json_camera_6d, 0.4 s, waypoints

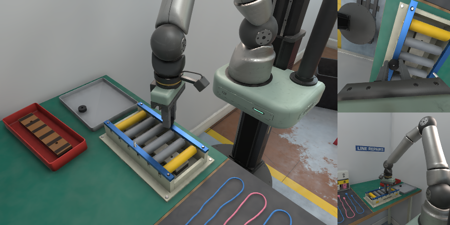R 1 19 702, 1 77 64, -41 59 -69, 24. Base. Camera 539, -1 -77 -64
{"arm": {"position": [0.001, 0.019, 0.702], "rotation": [0.911, 0.257, -0.321, -0.411, 0.590, -0.695], "gripper": 0.024}, "base": [0.000, 0.000, 0.000]}

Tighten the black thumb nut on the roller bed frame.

{"arm": {"position": [0.001, 0.019, 0.702], "rotation": [0.191, 0.628, -0.754, -0.981, 0.133, -0.138], "gripper": 0.000}, "base": [0.000, 0.000, 0.000]}
